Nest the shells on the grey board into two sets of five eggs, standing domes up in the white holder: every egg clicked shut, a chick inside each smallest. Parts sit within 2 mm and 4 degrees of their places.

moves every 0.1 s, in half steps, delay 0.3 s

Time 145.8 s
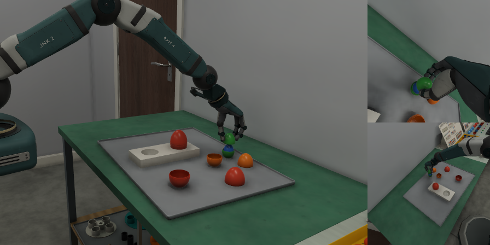C516 R538586522500600500590500543033t514523625i524571625m506571625e446487474

R500526500
R500514500
R500506500
R500502500
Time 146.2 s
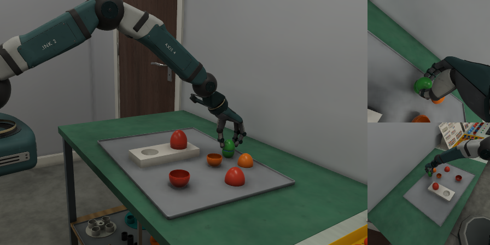C516 R538592522500600500590500543033t514523625i524571625m506571625e448490475

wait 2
R500508500t502518495i498490498m500492498
R500514500t503526492i498486497m500488496
R500520500t503527492
R500526500
R500530500
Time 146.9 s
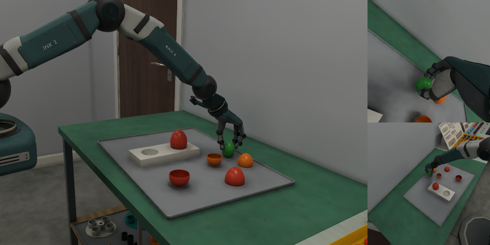C516 R538593522500600500590500543033t514523624i524571625m506571625e448490475

R499532498
hold
hold
R498512501
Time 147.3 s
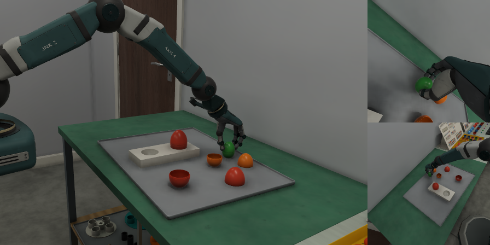C516 R538594522501600501590499543032t514523624i524570625m507571624e449491475

R498496501
R500484500
R498472497
R490456487
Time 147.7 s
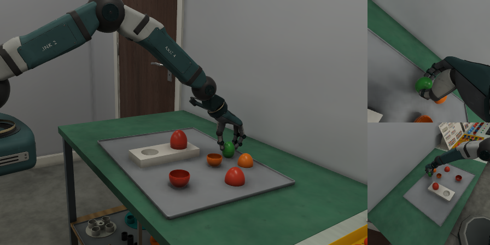C516 R538593522500600500590500543032t514523624i524570625m507571625e448490475

R481448474500502500500
R466456453500504500500
R451474434500506500500
R449490433500508500500
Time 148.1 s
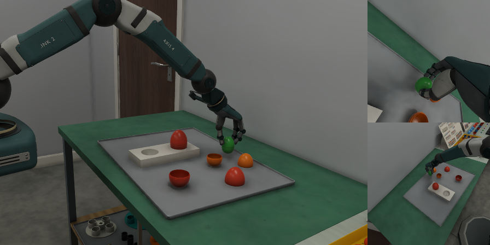C516 R535584518500600500591500542032t514524624i524570626m507571625e445484472

R459500445500506500500
R472506463498504501500
R483508477
R493504488
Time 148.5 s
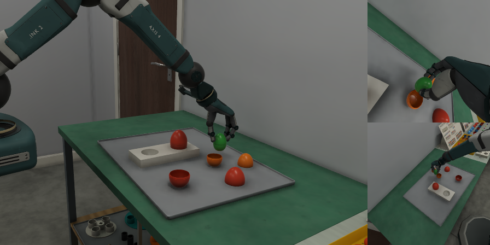C516 R527582507501600501593499538032t514524624i524570626m507571625e438474466

hold
hold
hold
R500508500
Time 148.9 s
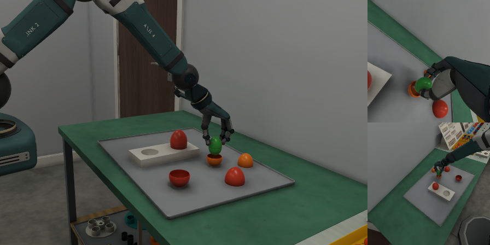C516 R524583503500600500593500537032t514524624i524570626m507571625e437473465

R500518500
R500528500
R500534500
R500532500
R500528500
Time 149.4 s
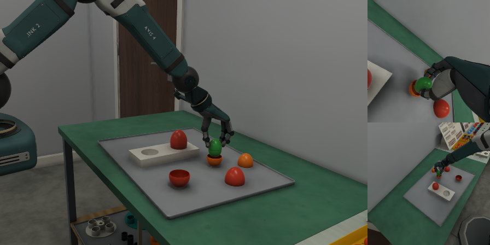C516 R524586503500600500593500537032t514524624i524570626m507571625e438474465

R500518500
R500512500
hold
hold
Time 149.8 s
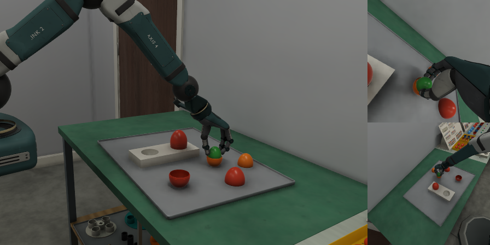C516 R524592503500600500593500537032t514524624i524570626m507571625e441477467

hold
Rt502513497i499493498m500493498
Rt501500500i500499500m500499500
Rt500498500i500502500m500502500
Rt500496500i500504500m500505500
